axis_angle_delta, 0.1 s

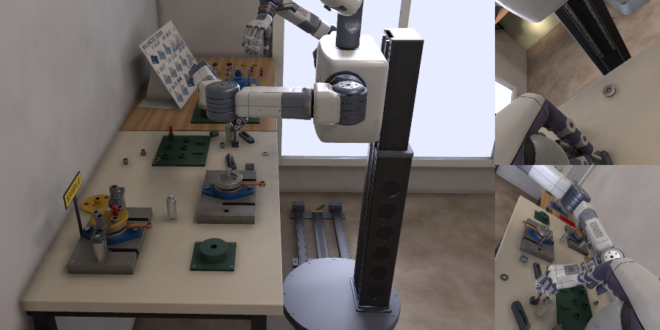R 316 -325 281, 10 29 -95, 33 89 30, 96, tips 15 -12 123, 21 106 124, 4 106 125, -13 107 122, -28 104 102. L 399 -112 71, 0 1 -100, 100 7 0, 0, tips 15 -37 124, 23 -48 125, 6 -56 125, -10 -40 63, -21 -39 57. Camera 279 1551 842, 4 -88 -48, -100 -4 -1

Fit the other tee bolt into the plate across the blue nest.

right position: 0.0 0.0 0.0; thumb: 0.0 0.0 0.0
left position: 0.0 0.0 0.1; gripper: 0.0; thumb: 0.1 -1.1 -0.3; index: -0.1 0.5 -0.2; middle: 0.0 0.7 -0.3; ring: 0.0 0.0 -0.2; little: 0.1 -0.1 -0.3
